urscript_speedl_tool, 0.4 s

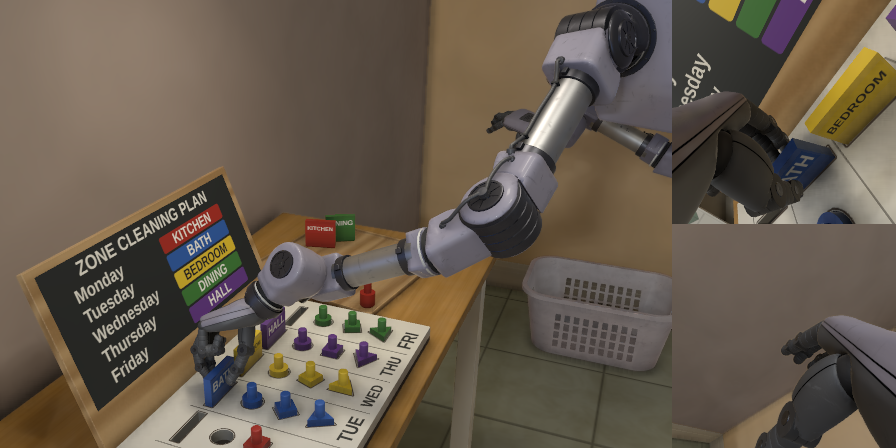R 450 534 1853, -7 74 67, -60 -57 56, 96, tips 15 -12 123, 26 105 124, 5 106 125, -16 106 122, -40 102 103. L -185 677 1008, -18 93 -32, 90 3 -43, 24, tips 15 -27 124, 22 -66 125, 5 -66 125, -12 -42 59, -27 -39 53. Base. Camera 745, 0 38 92, 100 0 0

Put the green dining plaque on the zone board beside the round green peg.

speedl(in_tool([0.000, 0.000, 0.000, 0.00, 0.00, 0.00]), a=5) # right
rq_move(0) # right
set_thumb([0.000, 0.000, 0.000]) # right
set_index([0.000, 0.000, 0.000]) # right
set_middle([0.000, 0.000, 0.000]) # right
set_ring([0.000, 0.000, 0.000]) # right
set_little([0.000, 0.000, 0.000]) # right
speedl(in_tool([-0.008, 0.000, -0.026, 0.00, 0.00, 0.00]), a=5) # left
rq_move(189) # left
set_thumb([0.000, 0.000, 0.000]) # left
set_index([0.000, 0.000, 0.000]) # left
set_middle([0.000, 0.000, 0.000]) # left
set_ring([0.001, 0.003, 0.010]) # left
set_little([0.000, 0.002, 0.009]) # left
set_base([0.000, 0.000, 0.000])
